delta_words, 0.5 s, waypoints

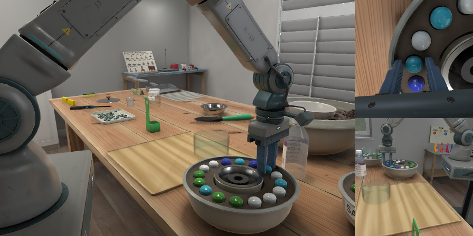R 219 302 612, 0 100 0, -77 0 -64, 33. Camera 398, -1 27 96, 100 2 0

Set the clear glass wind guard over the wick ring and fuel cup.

R left 22 up 34 away 57 ccw 16
